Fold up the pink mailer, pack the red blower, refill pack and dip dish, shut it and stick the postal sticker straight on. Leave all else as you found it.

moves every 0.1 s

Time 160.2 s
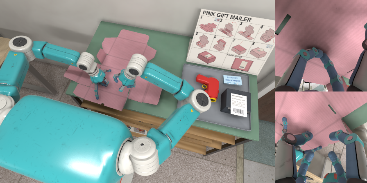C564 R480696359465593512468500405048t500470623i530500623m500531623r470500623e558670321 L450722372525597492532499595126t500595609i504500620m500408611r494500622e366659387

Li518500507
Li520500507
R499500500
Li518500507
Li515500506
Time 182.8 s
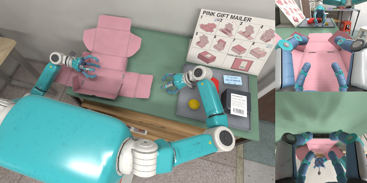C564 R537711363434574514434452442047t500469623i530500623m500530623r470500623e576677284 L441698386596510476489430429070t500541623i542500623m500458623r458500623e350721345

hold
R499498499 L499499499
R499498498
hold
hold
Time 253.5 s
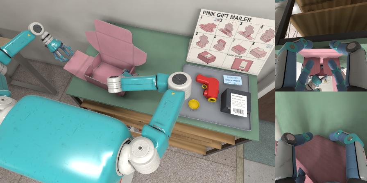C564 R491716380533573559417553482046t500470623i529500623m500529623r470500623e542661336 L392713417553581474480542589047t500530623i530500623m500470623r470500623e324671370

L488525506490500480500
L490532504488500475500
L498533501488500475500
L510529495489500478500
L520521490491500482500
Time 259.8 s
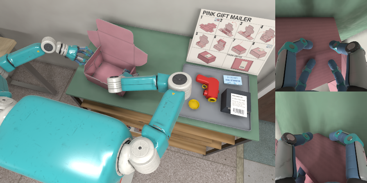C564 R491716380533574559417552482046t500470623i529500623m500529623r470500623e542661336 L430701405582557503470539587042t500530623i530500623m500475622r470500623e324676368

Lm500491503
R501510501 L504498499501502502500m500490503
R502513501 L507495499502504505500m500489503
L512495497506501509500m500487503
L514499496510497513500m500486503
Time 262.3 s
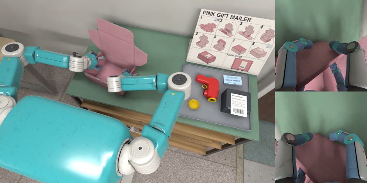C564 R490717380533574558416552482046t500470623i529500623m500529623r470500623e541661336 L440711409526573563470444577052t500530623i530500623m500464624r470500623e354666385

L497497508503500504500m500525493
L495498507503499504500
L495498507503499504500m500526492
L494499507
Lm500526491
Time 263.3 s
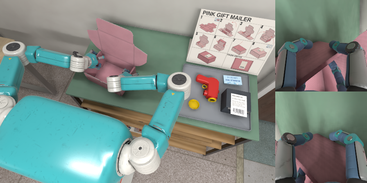C564 R490717380533574558416552482046t500470623i529500623m500529623r470500623e541661336 L439710409523572565472441576047t500530623i530500623m500469623r470500623e355665385

hold
hold
L495502503495497499500t500497500i498500501m500519494r503500500
L496504500490496497500t500495500i496500501m500510499r506500500
L497505499489498497500t500495500i495500500m500505500
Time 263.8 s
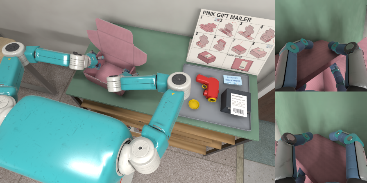C564 R490717380533574558416552482046t500470623i529500623m500529623r470500623e541661336 L439711408524577559468449580039t500526623i528500624m500474623r473500623e354666385

L498506498490499498500t500495500i494500500m500499501r506500500
L498506498492499498500t500495500i494500500r506500500
L499504499495500499500t500495500i494500500m500497500r506500500
Lt500494500i494500500r506500500
L500500500t500499500i494500500r506500500
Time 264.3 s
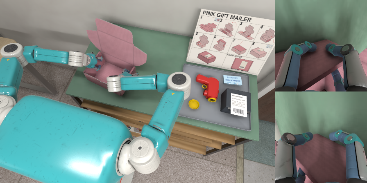C564 R490717380533574558416552482046t500470623i529500623m500529623r470500623e541661336 L438713407526582552466458584034t500521624i521500624m500473623r480500624e352666384

Lt500498499i498500499m500501500r502500499
Lt500486493i481500490m500520492r520500489
Lt500475485i467500477m500535480r534500475
Lt500469477i460500465m500543468r541500463
Lt500471479i461500467m500539471r540500465
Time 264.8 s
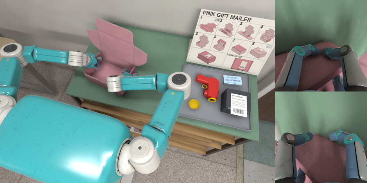C564 R490717380533574558416552482046t500470623i529500623m500529623r470500623e541661336 L438714408526582551466458584010t500512620i513500620m500489617r490500619e352666384

Lt500477483i466500471m500525481r531500474
Li466500470m500526480r532500472
hold
Lt500476482
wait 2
Lt500479485i468500474m500523483r529500476
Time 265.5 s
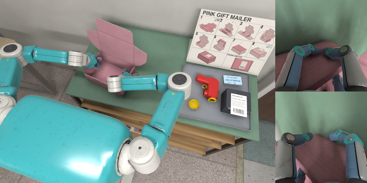C564 R490717380533574558416551481046t500470623i529500623m500529623r470500623e542661336 L438714407526582551467458584011t500513620i513500621m500488617r490500619e352666384

Lt500493495i485500489m500509495r512500491
Lt500511502i508500500m500489504r489500502
Lt500517503i517500503m500482506r480500504
Lt500519503i519500503m500479506r478500504
Lt500512502i516500503m500486504r484500503
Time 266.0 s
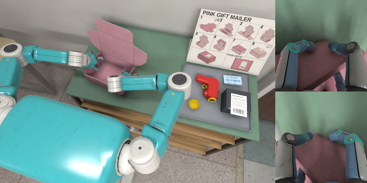C564 R490717380533574558416552481046t500470623i529500623m500529623r470500623e542661336 L438714407526582551466458584039t500527623i526500623m500475622r475500623e352666384

Lt500503501i506500501m500495501r494500501
Lt500499500i501500500
L500499502501500500500i498500500r501500500
L499499503504500500500
L498499503506500501500
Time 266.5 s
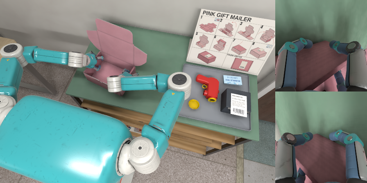C564 R490717380533574558416552481046t500470623i529500623m500529623r470500623e542661336 L438713408526580555466454582048t500530623i531500623m500469623r469500624e352667384

L497499503507500501500
L498499503507500501500
L498499503506500501500
L498499503505500501500
L498500503504500501500
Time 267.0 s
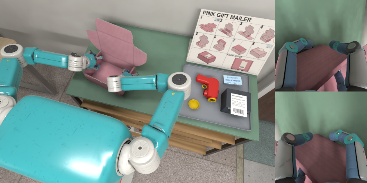C564 R490717380533574558416552482046t500470623i529500623m500529623r470500623e542661336 L436713410524574563468445577048t500530623i530500624m500469623r469500624e352667384

L499503502504500501500
L499507502503500500500
L499511502503500500500
L498514503503500501500m500501500
L498515503503499500500e500508498
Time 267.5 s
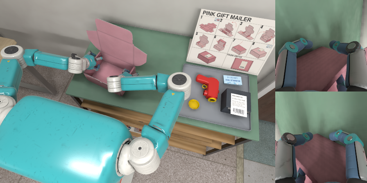C564 R490717380533574558416552482046t500470623i529500623m500529623r470500623e542661336 L436714410525571566469442575049t500530623i530500624m500468623r469500624e351669383

L498516503m500503500e500509498
L497517503502499500500m500503499e499509498
L497516503503499500500
Lm500503499
hold
Lm500503500
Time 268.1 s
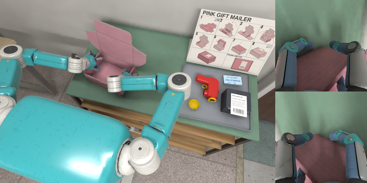C564 R490717380533574558416552482046t500470623i529500623m500529623r470500623e541661336 L436715410526572564469443576048t500530623i530500624m500469623r469500624e351668383

R502508497496502498500 L498511500497497503500
R500501492481505502500 L499502492483495508500
R497494492480505506500 L500482487477496508500
R497490494494502511500e510495494 L500455487480498504500
R500492496504500510500 L491446485487505500500m500501500
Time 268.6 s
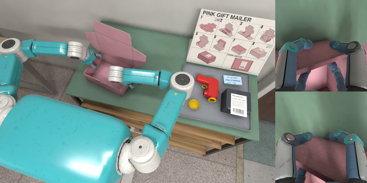C564 R490716377525589539410536477047t500470623i529500623m500530623r470500623e543660335 L435704405517591537470468590045t500530623i530500624m500471623r469500624e354660385

R502496498505500506500 L479451481493516497500m500499500
R507499498502499502500 L467463478497526495500
R517499496501498501500 L459476475501533493500
R527499493501497500500 L457483473504536492500m500499500
R534499492500496500500 L457485473505537491500
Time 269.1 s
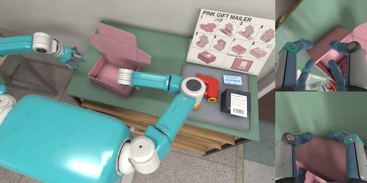C564 R497715375521588542409533475047t500470623i529500623m500530623r470500623e553660328 L419690393540589523513470595046t500530623i530500624m500470623r469500624e326650373

R538499493500496500500 L458486475505536492500
R540499493500496500500 L459487476505534492500
R543499492500495500500e530489464 L467488480504528493500e468485456
R545499491500495500500e529486460 L483493489502515496500
R546500491500495500500e526486458
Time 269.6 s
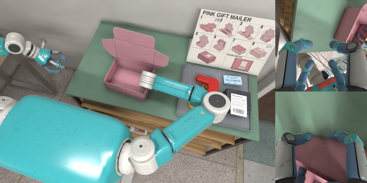C564 R522715371517588544412533467047t500470623i529500623m500530623r470500623e570655310 L401684381558582503554459573047t500530623i530500624m500470623r469500624e304642350

R545500491500495500500 L501499501500501500500
R544499491500495500500 L500499500
R541499492500496500500
R537499493500496500500
R531499495500497499500
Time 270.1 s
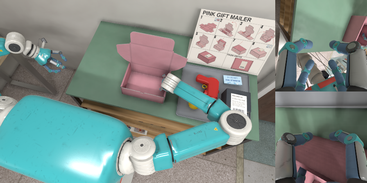C564 R544715367513588545415533459047t500470623i529500623m500530623r470500623e579649289 L401684381558582503554459573047t500530623i530500624m500470623r469500624e304642350

R522489495498498500500
R507464493491498502500
R494447491485494502500e496471503
R485450487484483500500e495473505
R482463485486472498500
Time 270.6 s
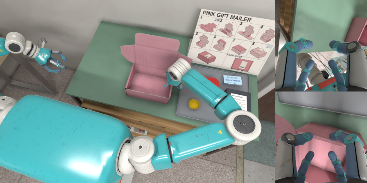C564 R544696361505596528424522438047t500470623i529500623m500530623r470500623e578637285 L401684382558582503554459573047t500530623i530500624m500470623r469500624e304642350

R481479486491464496500
R479489488495460495500
R479493488496460495500
R479493488497459495500
R479493488497459495500
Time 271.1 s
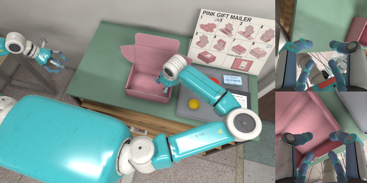C564 R532690355496598519489518402047t500470623i529500623m500530623r470500623e578635287 L401684382558582503554459573047t500530623i530500624m500470623r469500624e304642350

R480493488496459495500
R479492488496459495500e496496511
R479492488497459495500e496496511
R479493488497459495500e495496513
R479493488496460496500
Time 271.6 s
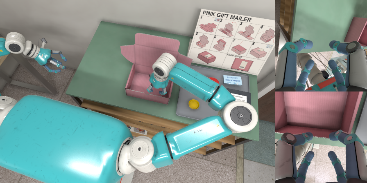C564 R521687348495600508562510422047t500470623i529500623m500530623r470500623e575633293 L401684381558582503554459573047t500530623i530500624m500470623r469500624e304642350

R479493488496460495500
R479493488497460495500
R479493488497459495500
R482493490497465496500
R490496494498482498500
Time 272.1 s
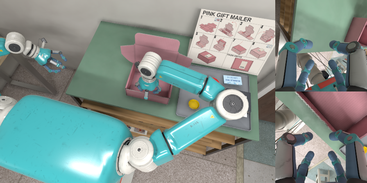C564 R510684342500600500598500479047t500470623i529500623m500530623r470500623e571633303 L401684382558582503554459573047t500530623i530500624m500470623r469500624e304642350

hold
hold
hold
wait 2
R501499500 L499499499
L499499498
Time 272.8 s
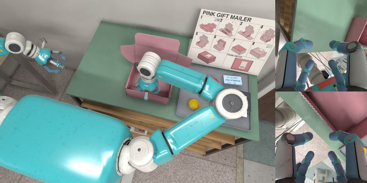C564 R510684342500600500598500480047t500470623i529500623m500530623r470500623e571633304 L401684382558582503554459573047t500530623i530500624m500470623r469500624e304642350

hold
hold
hold
B498500498
B491500490
B480500477
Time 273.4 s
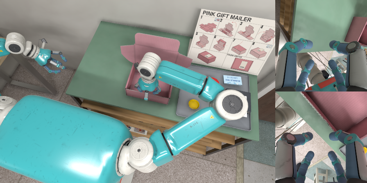C564 R511684341500600499598500479047t500470623i529500623m500530623r470500623e570633300 L402684381558582502555459573047t500530623i530500624m500470623r469500624e304642349

R499497496 L499497497 B469500464
R499497496 L499497497 B459500451
L500498498 B451500439
L501499500 B443500428
R500499498 B438499419
